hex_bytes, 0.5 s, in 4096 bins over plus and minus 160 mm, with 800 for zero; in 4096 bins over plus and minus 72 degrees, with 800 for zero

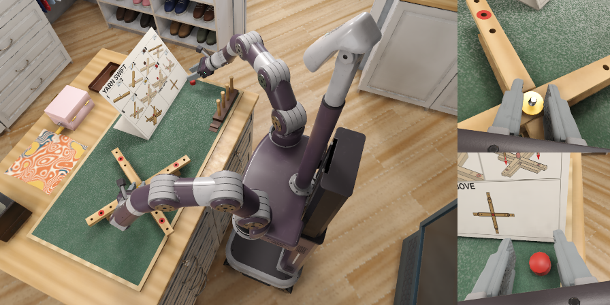R -224 1136 1130, -80 59 12, 15 0 99, 46. L -393 1128 526, -3 60 80, 100 1 4, 27. Base. Camera 1214, -3 86 51, 100 3 0

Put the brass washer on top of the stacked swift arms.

7508078918068107F08287F58088048008008008E5800800800
